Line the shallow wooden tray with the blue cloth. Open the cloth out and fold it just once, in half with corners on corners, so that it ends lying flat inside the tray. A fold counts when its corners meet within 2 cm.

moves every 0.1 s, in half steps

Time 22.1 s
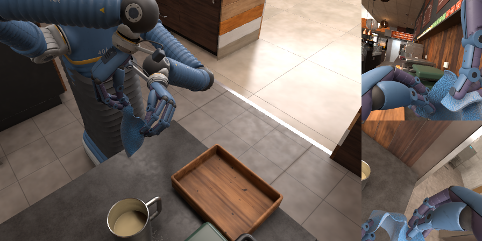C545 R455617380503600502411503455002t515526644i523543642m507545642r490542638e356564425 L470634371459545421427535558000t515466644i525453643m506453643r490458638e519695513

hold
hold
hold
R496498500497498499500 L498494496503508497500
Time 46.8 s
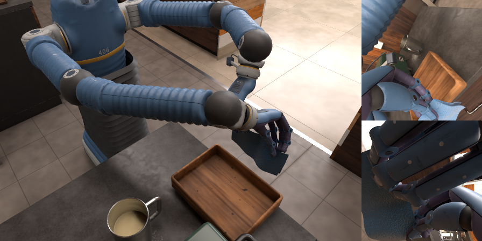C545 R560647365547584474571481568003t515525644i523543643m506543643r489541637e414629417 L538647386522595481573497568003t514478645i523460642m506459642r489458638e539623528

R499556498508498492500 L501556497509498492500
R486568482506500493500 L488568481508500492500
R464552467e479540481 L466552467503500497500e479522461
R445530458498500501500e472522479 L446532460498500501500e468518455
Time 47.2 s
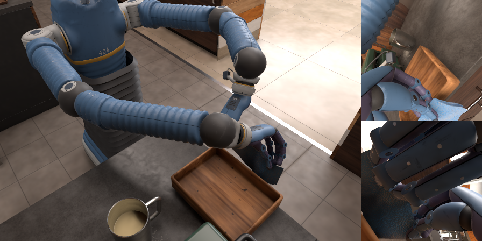C545 R558660362550583477570476567003t514525644i523543643m506543643r489541637e409638412 L536660382526595485572491569004t514478645i523460642m506459642r489458638e537627524

R436518456495500504500e472514481 L438518457495500504500e467520453
R436514456494500507500e477510486 L437518455493498505500
R440520456495500509500e487510490 L442520455493500505500
R448522459495498509500e490510498 L448522459494500507500
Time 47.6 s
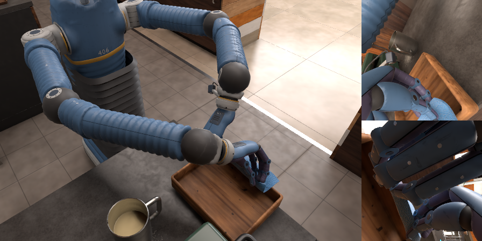C545 R545665351547584474571481568003t515525644i523543643m506543643r489541637e400639406 L523665372523596482572495569003t514478645i523460642m506459642r489458638e531630517

R453522466495498509500 L454526463494500507500
R460526473493500509500 L460530472494500507500
R466528477493500509500 L468530477493500505500
R472530481493500509500 L475532482493500505500
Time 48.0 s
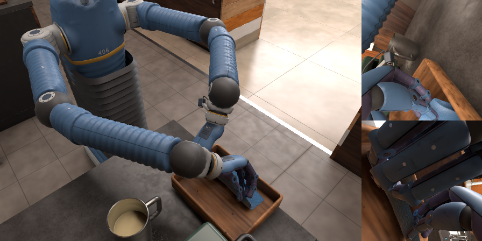C545 R536671344542586471571489569003t515525644i523543643m506543643r489541637e395640404 L514671365519596479572501569003t514478645i523460642m506459642r489458638e528635512

R480530489495500509500 L479530487493500505500
R490518496 L490516496
L496504502
R498494505498500501500
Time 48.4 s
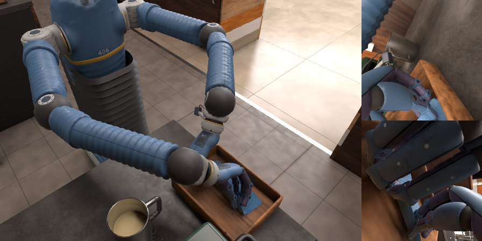C545 R534676342539587469572493569003t515525644i523543643m506543643r489541637e395642403 L511676362517596476572505569003t514477645i523459642m506459642r489458638e527639511

R498496505
hold
hold
hold
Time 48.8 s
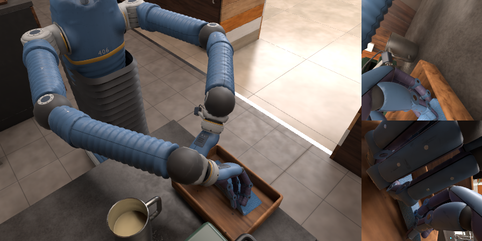C545 R533676342538587468572494569003t515525644i523543643m506543643r489541637e394642403 L511676362517596476572505569003t514477645i523459642m506459642r489458638e527639511

L502494504
hold
hold
hold
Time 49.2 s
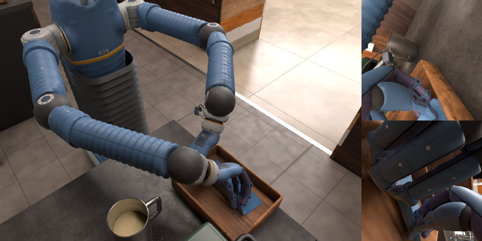C545 R533676342538587468572494569003t515525644i523543643m506543643r489541637e394642403 L511676362517596476572505569003t514477645i523459642m506459642r489458638e527639511

R496496502t500504500i500498498m500499499r500502500 Li499502499m500500499r500499500
R495496498t500502500i500505499m500506500r500508501 L498496501t501496500i500494500m500493500r500492500
R492496497498502501500t500501500i500512500m500513500r500513500 L496496500t501498499i501486500m500486500r500491499
R493496499t500499500i500514500m499514500r501509499 Li501484500m500486500r500487500
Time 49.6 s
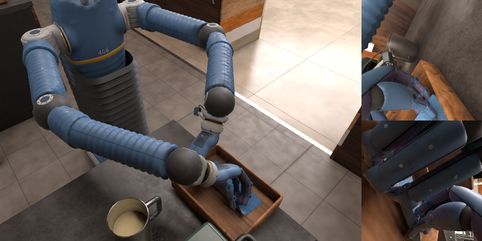C545 R532676341538587468572494569010t515527644i523551642m506552642r489551637e394642403 L511676362517596476572505569011t515475644i524450642m506449642r489450637e527639510

R493494499498500501500i500510500r500510500 L496496502i500488500m500489500r500490500
R494494501m500504500 L496496502
Lt500501500r500497500
R496492502r500501500 L501492502
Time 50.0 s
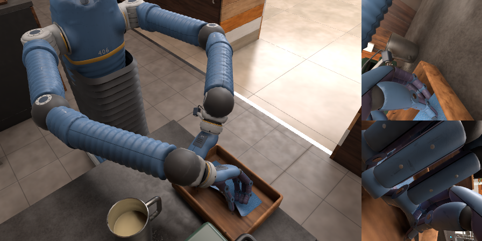C545 R532676340538587467572495569018t515525644i523558642m506558642r489559638e393642403 L510676361517596476572505569018t515474644i523441642m506441642r489441637e527639510

R499474503 L502474504e488492488
R500454504 L502452504e486484487
R505444511 L504444509e489478494
R508450514 L508452514e493486494
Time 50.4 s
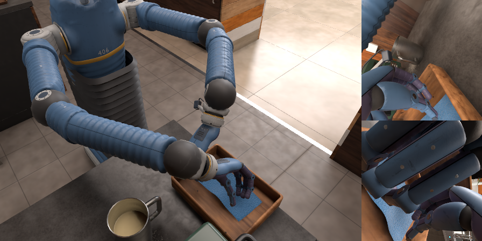C545 R532668340538587467572495569018t515525644i523558642m506558642r489559638e394638403 L511668362517596476572505569019t515475644i523441642m506441642r489441637e526635510

R507468512 L509468511
hold
R501496502
hold
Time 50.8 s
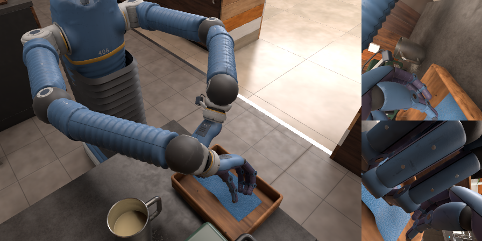C545 R533666341538587467572495569018t515525644i523558642m506558642r489559638e396636404 L512666363517596476572505569019t515475644i523441642m506441642r489441637e526633511

hold
hold
R498494505 L497494503
hold
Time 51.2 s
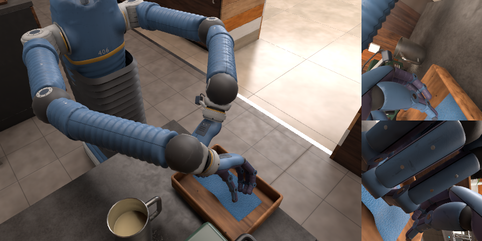C545 R533665341538587467572495569018t515525644i523558642m506558642r489559638e395636404 L512666363517596476572505569019t515475644i523441642m506441642r489441637e527633511

hold
R498496505
hold
L500496504
